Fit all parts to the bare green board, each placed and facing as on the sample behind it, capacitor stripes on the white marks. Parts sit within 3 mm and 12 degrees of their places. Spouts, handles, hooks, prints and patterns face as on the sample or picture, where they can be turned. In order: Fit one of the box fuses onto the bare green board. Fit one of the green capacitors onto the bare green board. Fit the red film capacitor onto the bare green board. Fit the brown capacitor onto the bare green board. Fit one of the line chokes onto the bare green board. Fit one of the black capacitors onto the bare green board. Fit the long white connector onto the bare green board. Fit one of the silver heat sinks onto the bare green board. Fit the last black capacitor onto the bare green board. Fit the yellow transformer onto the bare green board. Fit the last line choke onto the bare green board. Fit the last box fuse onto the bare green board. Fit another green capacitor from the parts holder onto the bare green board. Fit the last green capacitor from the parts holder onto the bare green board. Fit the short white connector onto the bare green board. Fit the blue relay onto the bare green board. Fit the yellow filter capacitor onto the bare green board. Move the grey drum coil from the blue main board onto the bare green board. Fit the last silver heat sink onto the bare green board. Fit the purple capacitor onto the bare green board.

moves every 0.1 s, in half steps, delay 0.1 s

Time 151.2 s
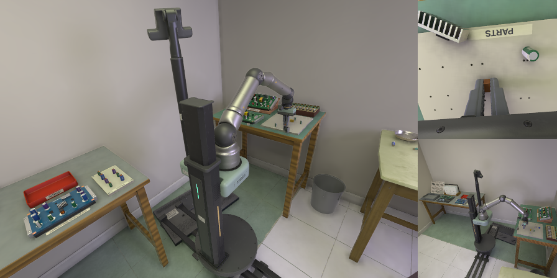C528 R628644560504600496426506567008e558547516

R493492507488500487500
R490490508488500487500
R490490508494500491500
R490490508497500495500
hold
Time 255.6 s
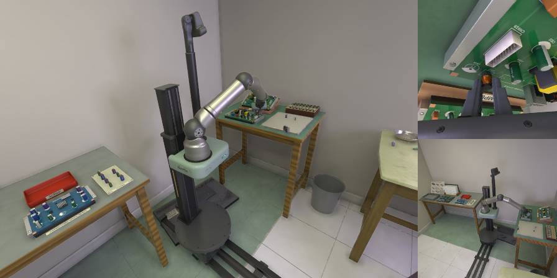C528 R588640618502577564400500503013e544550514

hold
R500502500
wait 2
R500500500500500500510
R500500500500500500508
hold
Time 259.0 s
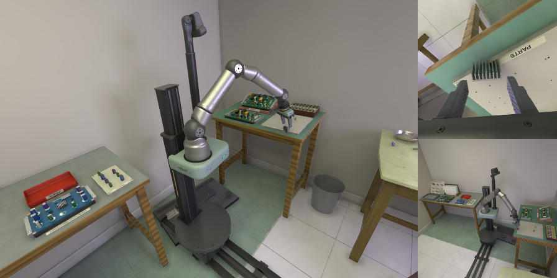C528 R622635539530595513465498594054e530533510

R500530500
R500528500
R500524500
R500518502
hold
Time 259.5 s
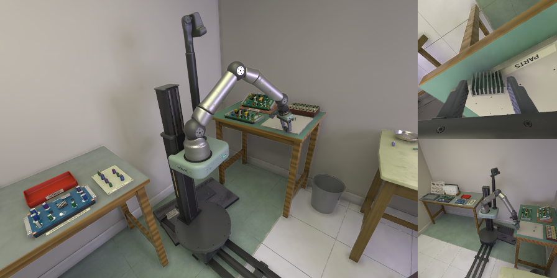C528 R622642539529595513465498594054e533535511

R500502500
R500500500500500500460
R500500500500500500460
R500500500500500500460
R500500500500500500490
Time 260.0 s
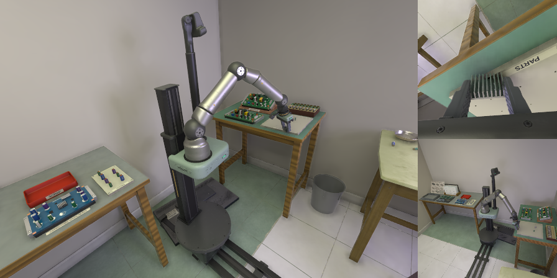C528 R622643539530595513465498594043e533536511

R500500500500500500490
R500500500500500500490
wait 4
R500496500
R500494500
R500490500
R500486500
R500484500
R500480500
hold
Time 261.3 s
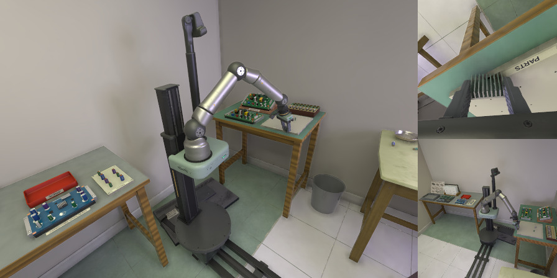C528 R622642539529595512465498594043e533536511

hold
hold
R500478500
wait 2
R500476500
hold
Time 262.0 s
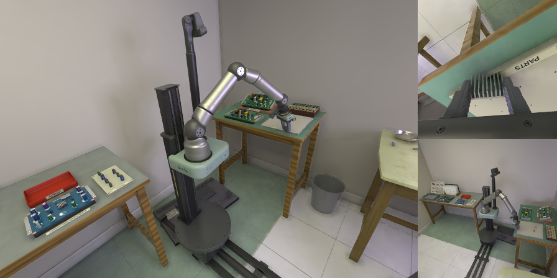C528 R622642539528595511465499594043e533536512

hold
R500476498
hold
R498476498505500497500
hold
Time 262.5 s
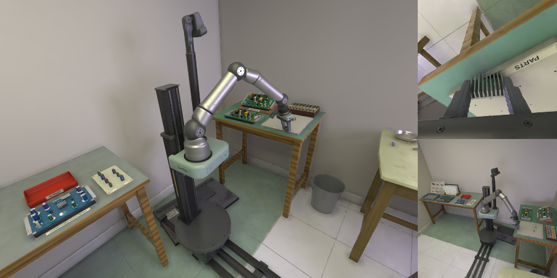C528 R622642539528595511465499594043e533536512

hold
hold
R498474498
hold
R498474498
R498474498
hold
R498474498
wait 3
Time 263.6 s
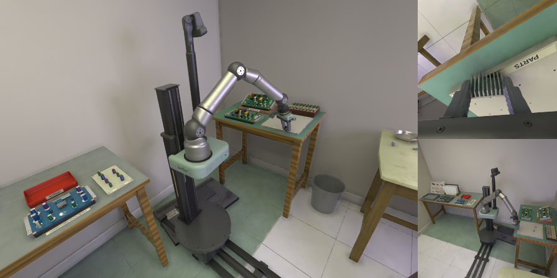C528 R622642539529595512465499594043e533536511

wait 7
R498474498
hold
hold
R498474498
hold
R498472498
hold
hold
hold
hold
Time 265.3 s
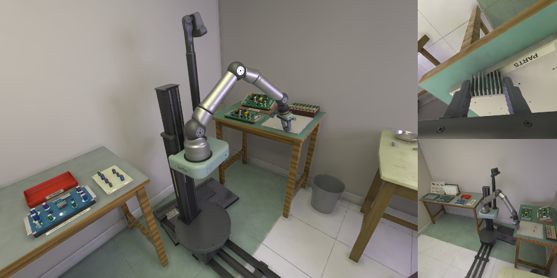C528 R622641539529595512465499594043e532535511

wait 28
R496478497
hold
hold
hold
hold
hold
hold
hold
R496478497
hold
hold
hold
R496476497
hold
hold
hold
hold
hold
hold
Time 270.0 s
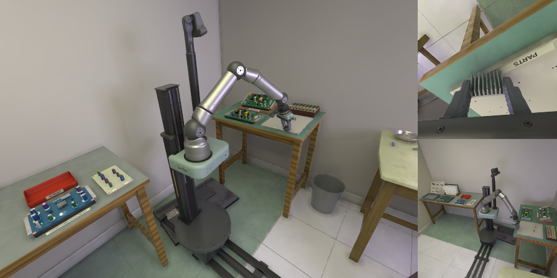C528 R622640539529595512465499594043e532535511

hold
hold
hold
hold
hold
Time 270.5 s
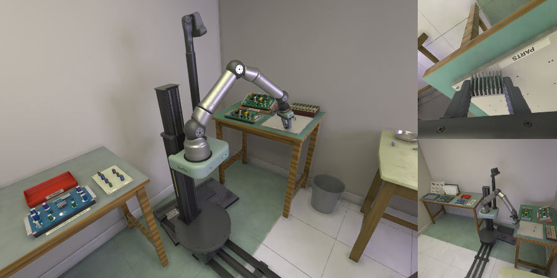C528 R622637539530594513465498594043e531533510

hold
hold
hold
R496498509500498500500
R487492524500496500500
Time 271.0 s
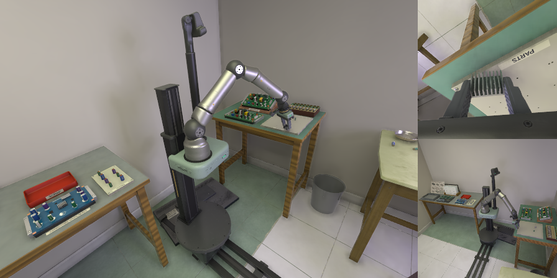C528 R622638539530595513465498594043e531534510

R471486555500492500500
R457482583498486500500
R450478600498484500500e463496542
R447476606500484502500e463498544
R444476609500482502500
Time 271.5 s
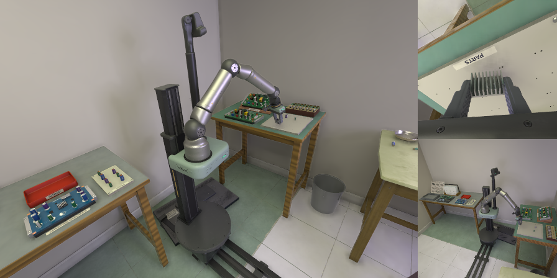C528 R612633560528595516455498589043e525532517

R444476609498482500500
R444480609498482500500
R446484610500482500500
R446492610500484500500
R444496609500484500500
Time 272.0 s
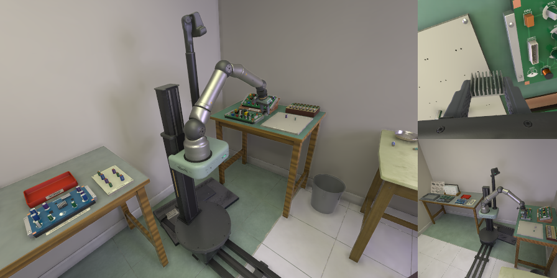C528 R596628590525595519440499580043e517534528

R444502609500482500500
R446508608500482500500
R451520596500484500500
R458532581500486500500
R474532552
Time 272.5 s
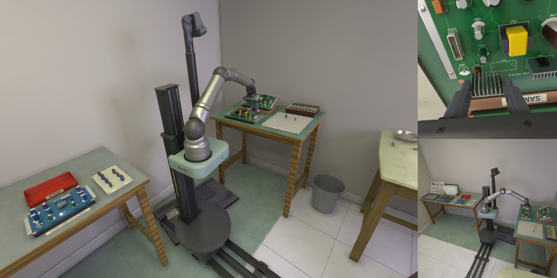C528 R582631619521595522428500570043e513544540

R489526524500496500500
R499512506
R500504500
hold
hold
R500506500
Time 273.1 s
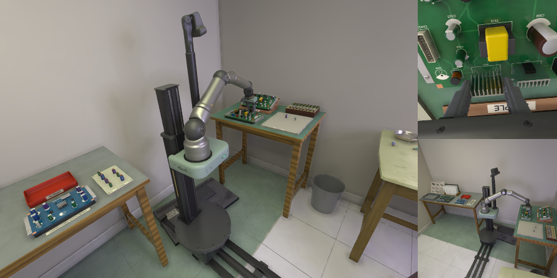C528 R579635624521595523426500567043e513550545

R502510500502502498500
R502512500
R500512500e495506507
R500512500
R498512498
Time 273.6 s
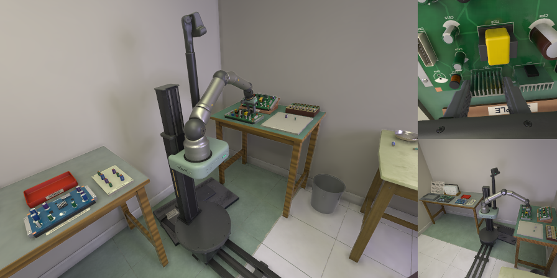C528 R579638624522595524427500568043e513550545

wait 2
R498514500
hold
R498512498
R498510500
hold
R500510498
hold
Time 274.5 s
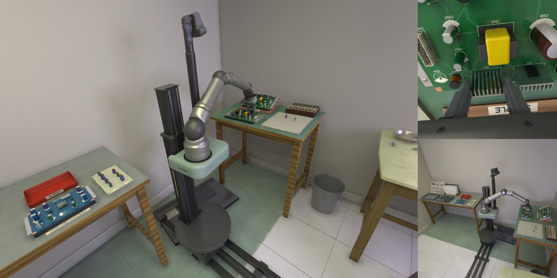C528 R579638624522595524427500568043e512550545

hold
R499510496
R497508495
hold
R496510497
R494510499
hold
R496510501
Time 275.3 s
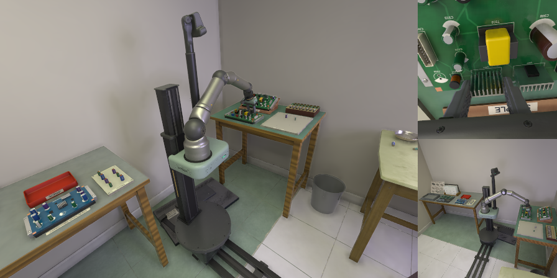C528 R579638624523594524427500568043e512550545

hold
R495510503
R497510504
R500510502
hold
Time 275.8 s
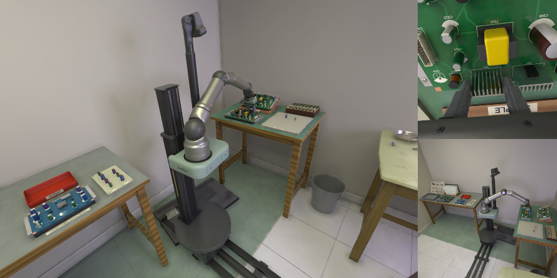C528 R579638625523595523427501568043e512550546

R498502500500500502500
hold
R498504502
R498508502
R498510502
R498512500
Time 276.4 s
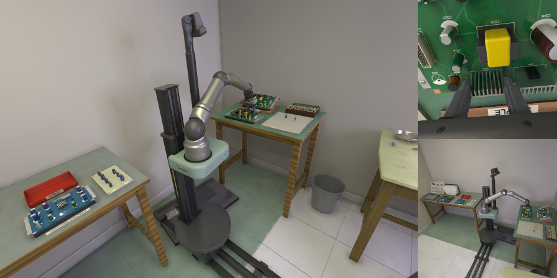C528 R579639625522595523427500568043e513551546

R498512500497500504500
R498510500
hold
R498508500500498502500
hold
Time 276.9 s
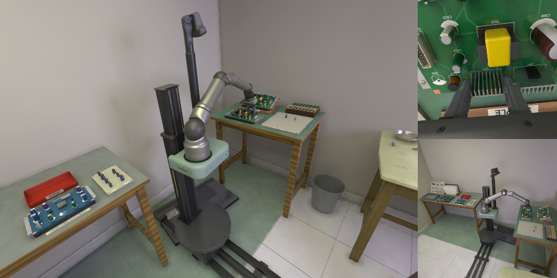C528 R580639625521595523427499568043e513552546

R500500500500500500500
hold
hold
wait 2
R500500500500500500510
R500500500500500500507
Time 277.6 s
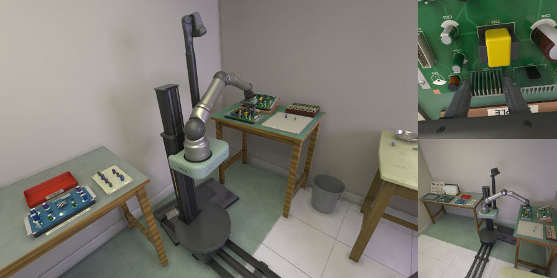C528 R580639625521595524426499568043e514551546

hold
hold
hold
hold
hold
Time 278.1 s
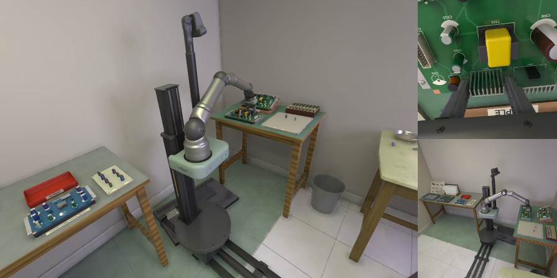C528 R580639625521595524426499568050e514551546

hold
R500486500
R502468500
R504456499
R513454494500502500500
R542466484503506496500
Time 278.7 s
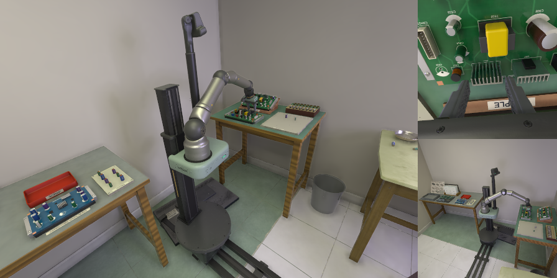C528 R580633625521595524426499568050e513549544

R571484469503508494500
R596500458505510493500
R611508455507512493476
R616514451507512493500
R618518452506512491500
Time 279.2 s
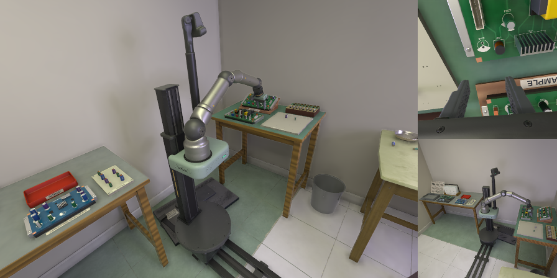C528 R601629616527593525432500574039e522551540

R616518449506512489500
R614520451508512491500
R609518452508512491500
R600516458506510491500
R569510471503506494500
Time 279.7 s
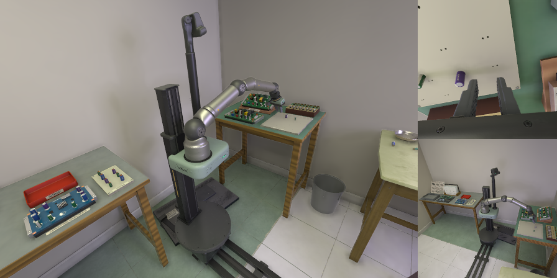C528 R633634602538589527441500581026e539565534

R536508485501504496500
R515502497
hold
R500500498
hold
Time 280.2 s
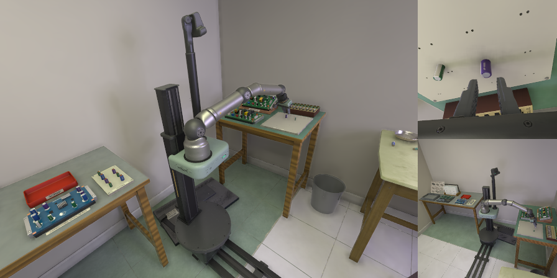C528 R643636598541587527444501583026e544574531

hold
R500510502502500500500
R502522502
R502526500
R500524500500498500500
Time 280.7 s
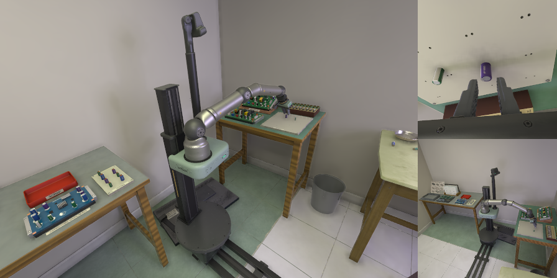C528 R643638598541587528444500583026e545575531

R500520500
R500518500
hold
hold
R500500500
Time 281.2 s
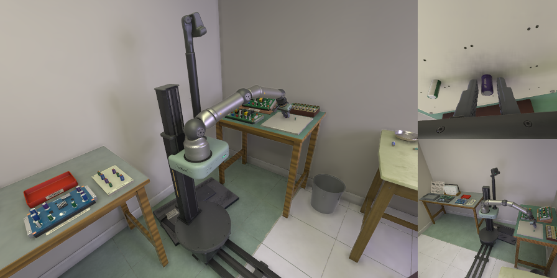C528 R643643598541587528444500583026e545577531

R500500500500500500474
hold
hold
hold
R500498498
R500494500
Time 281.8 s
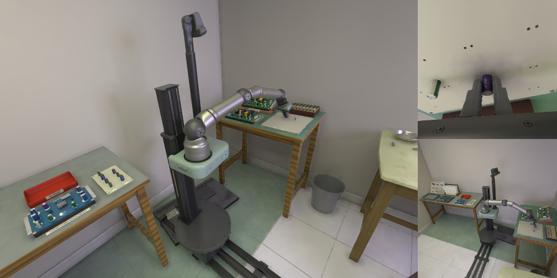C528 R643643598541587528444500583014e545577531

R500494500
hold
hold
R498486500
R493474503500494500500
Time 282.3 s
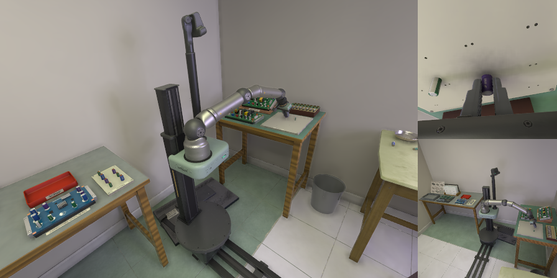C528 R643642598541587528444500583014e545576531

R474466507500478500500
R455470512500460500500e489438484
R438478516500444500500
R424494522500434500500
R420498523500430500500
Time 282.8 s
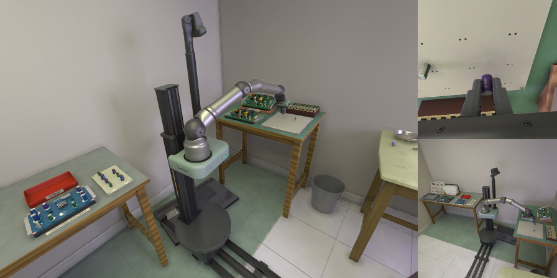C528 R634635600532587539422500563014e543563527

R418498523500428500500
R420504523500428502500
R420506521500430502500
R420508521500430502500
R420506521502430500500
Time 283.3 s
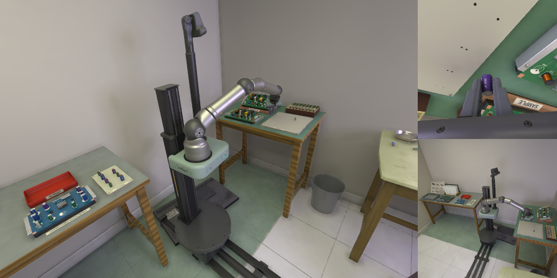C528 R611635607500587550400500500014e546559520

R427508520502434500500
R435506518500442500500
R455504513500460500500
R476502508500480500500
R492502500500492500500
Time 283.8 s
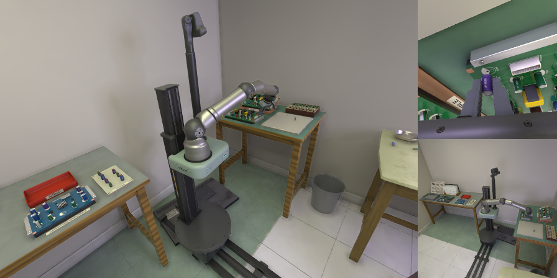C528 R593637612474586543415501447014e547566523

hold
hold
hold
R502508502500504502500
R502514502498508502500
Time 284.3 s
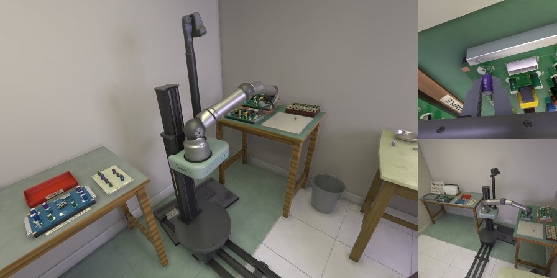C528 R592637612472586542417500444014e547567523

R502514500
R500508500
hold
hold
hold
R500504500
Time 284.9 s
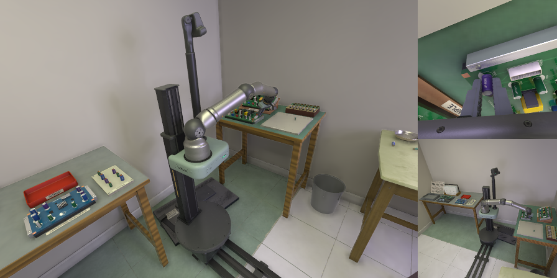C528 R592640612473587542415499447014e547568524

R500508500
hold
hold
R500502500500500500510
R500502500500500500508
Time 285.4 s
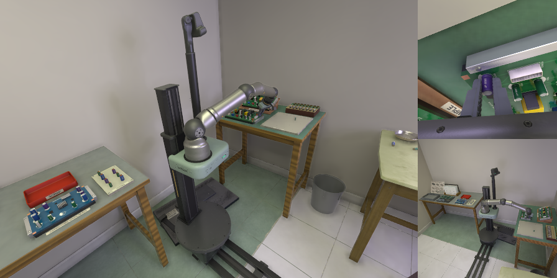C528 R592641612473587542415499447014e548568524

hold
hold
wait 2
R500484500
R500466498
R496442491494500497500
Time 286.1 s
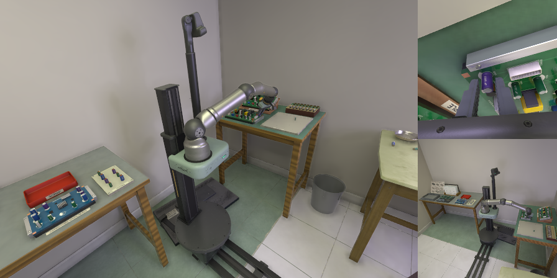C528 R592639612473587542415499447022e547568523

R490422478487500491500
R479410453477500483500
R470404433467500479540e433392491
R473406440469500482540
R482416458476500487540
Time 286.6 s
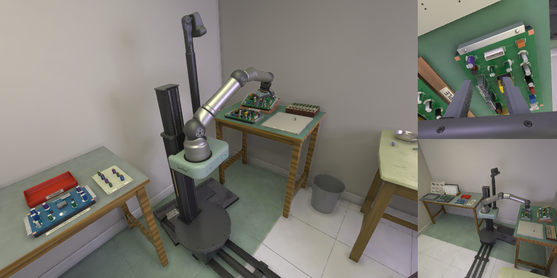C528 R587615601485596525415500447058e537548521

R492440478487500493540
R497460493496500497528
R500482500
R500494500
hold
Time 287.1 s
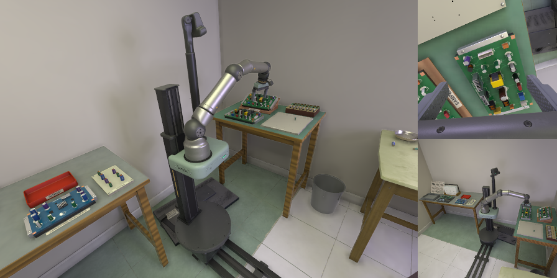C528 R585603597490598517415500447110e530539520

hold
hold
hold
hold
hold
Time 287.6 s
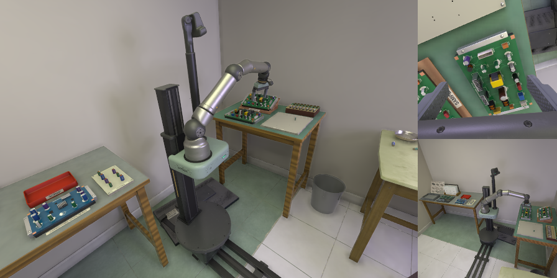C528 R585603597490598517415500447110e530540520

hold
hold
hold
hold
hold
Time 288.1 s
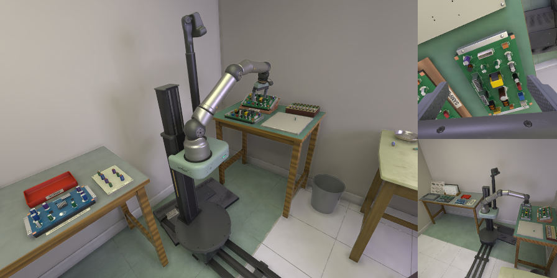C528 R585603597490598517415500447110e530540520

done
